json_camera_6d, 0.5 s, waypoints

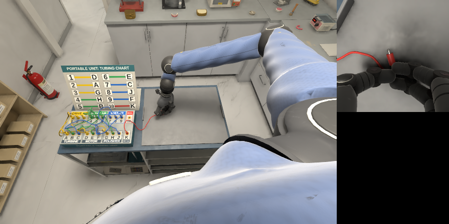R -29 6 1035, -9 59 80, 77 -46 43, 0, tips 0 -7 156, 15 7 157, -15 5 159. Base. Head -25 58. Camera 906, 0 -52 -85
{"arm": {"position": [-0.029, 0.006, 1.035], "rotation": [-0.629, -0.657, 0.416, 0.772, -0.464, 0.434], "gripper": 0.000, "thumb": [0.000, -0.007, 0.156], "index": [0.015, 0.007, 0.157], "middle": [-0.015, 0.005, 0.159]}, "base": [0.000, 0.000, 0.000], "head": [-0.441, 1.017]}

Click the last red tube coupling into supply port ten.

{"arm": {"position": [-0.028, 0.008, 1.036], "rotation": [-0.629, -0.658, 0.414, 0.772, -0.465, 0.434], "gripper": 0.000, "thumb": [0.000, -0.009, 0.158], "index": [0.015, 0.010, 0.159], "middle": [-0.015, 0.006, 0.159]}, "base": [0.000, 0.000, 0.000], "head": [-0.439, 1.017]}
